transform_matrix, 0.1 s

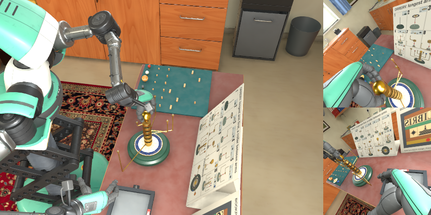R 297 -336 923, -9 88 -48, 96 -5 -27, 96, tips 15 -12 123, 21 106 124, 4 106 125, -13 107 122, -28 104 102. L 470 -98 976, 2 -1 -100, -60 -80 -1, 33, tips 15 -20 124, 24 -67 125, 6 -68 127, -10 -40 66, -21 -39 60. Base. Camera 492 -870 1869, 3 67 -74, 100 -7 -2
right matrix: 0.262 0.961 -0.085 0.297 0.481 -0.053 0.875 -0.336 0.837 -0.270 -0.476 0.923; gripper: 0.096; thumb: 0.015 -0.012 0.123; index: 0.021 0.106 0.124; middle: 0.004 0.106 0.125; ring: -0.013 0.107 0.122; little: -0.028 0.104 0.102
left matrix: 0.797 -0.604 0.020 0.470 -0.604 -0.797 -0.006 -0.098 0.019 -0.007 -1.000 0.976; gripper: 0.033; thumb: 0.015 -0.020 0.124; index: 0.024 -0.067 0.125; middle: 0.006 -0.068 0.127; ring: -0.010 -0.040 0.066; little: -0.021 -0.039 0.060
base: 0.000 0.000 0.000

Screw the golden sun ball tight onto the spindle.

right matrix: 0.261 0.962 -0.085 0.296 0.480 -0.053 0.876 -0.336 0.838 -0.269 -0.475 0.923
left matrix: 0.764 -0.645 0.014 0.468 -0.645 -0.764 0.001 -0.098 0.010 -0.010 -1.000 0.976; gripper: 0.028; thumb: 0.016 -0.025 0.124; index: 0.024 -0.066 0.125; middle: 0.006 -0.063 0.125
